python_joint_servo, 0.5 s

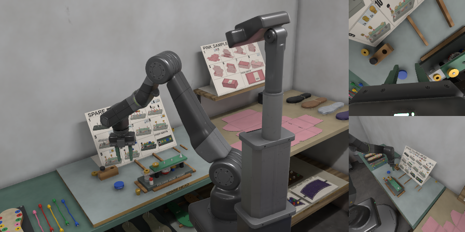R joints -41 40 83 0 58 64, 493 286 925, 0 0 -100, -40 -92 0, 44. Torso joints 440. Base. Camera -876 551 1699, 86 -33 -39, -38 -92 -7
arm.servo_j([-0.711, 0.692, 1.442, -0.002, 1.008, 1.120])
arm.gripper.move(0.044)
torso.move(0.440)
base.move(0.000, 0.000, 0.000)

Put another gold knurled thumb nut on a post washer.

arm.servo_j([-0.748, 0.946, 1.024, 0.000, 1.173, 0.959])
